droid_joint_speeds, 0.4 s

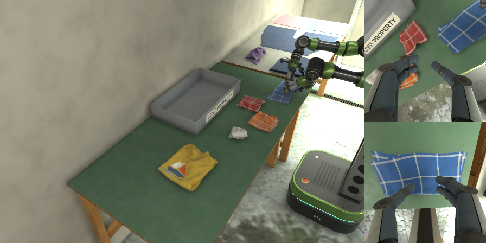R joints -21 -1 97 37 -80 104, 443 -14 77, 9 0 -100, 7 -100 1, 42, tips 0 -30 146, 12 29 147, -12 29 146. L joints 12 -31 127 31 -92 28, 369 207 137, 64 0 -77, -51 -75 -42, 25, tips 0 21 146, 12 -20 147, -12 -21 147. Torso joints 738. Base. Camera 31 1598 1004, 48 -61 -62, -80 -59 -4

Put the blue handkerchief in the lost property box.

[0.00, 0.01, -0.02, 0.00, 0.01, 0.00, 0.67, 0.000, 0.000, 0.000, 0.000, 0.000, 0.000, 0.000, 0.000, 0.000, 0.00, -0.01, 0.01, -0.02, 0.00, -0.02, 0.80, 0.000, 0.000, 0.000, 0.000, 0.000, 0.000, 0.000, 0.000, 0.000, 0.000, 0.000, 0.000, 0.000]
